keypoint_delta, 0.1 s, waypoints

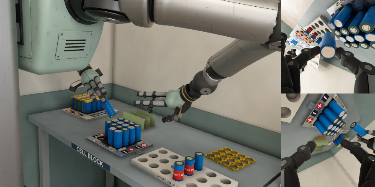R 82 330 1004, -54 65 53, -82 -55 -16, 46, tips 0 -33 145, 23 103 129, 0 31 146, -23 100 132. L -130 325 1133, 57 66 -49, 15 50 85, 25, tips 0 22 145, 23 -80 145, 0 -21 146, -23 -80 145. Base. Camera 511, 1 25 97, 100 -5 0

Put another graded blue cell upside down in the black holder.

R514490499539532463520544474t500500500i500498501m500499500r500503497 L508489478470526523480548543t500475489i500500500m500538479r500500500 B500500500
